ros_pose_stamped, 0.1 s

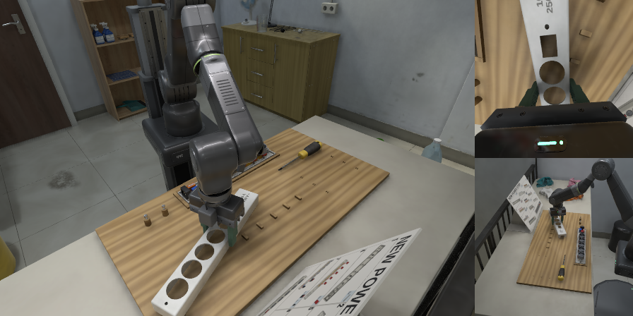R 624 -140 45, 0 0 -100, 86 50 0, 58. Base. Camera 1012 -306 556, -71 41 -58, 52 86 -3
pose: {position: {x: 0.6242, y: -0.1400, z: 0.0451}, orientation: {x: -0.499, y: -0.867, z: 0.003, w: 0.000}}
gripper: {position: 0.0575}
base: {forward: 0.0000, left: 0.0000, turn_left: 0.000}

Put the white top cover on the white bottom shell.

pose: {position: {x: 0.6213, y: -0.1385, z: 0.0684}, orientation: {x: -0.562, y: -0.827, z: 0.003, w: 0.001}}
gripper: {position: 0.0475}
base: {forward: -0.0001, left: 0.0001, turn_left: 0.000}
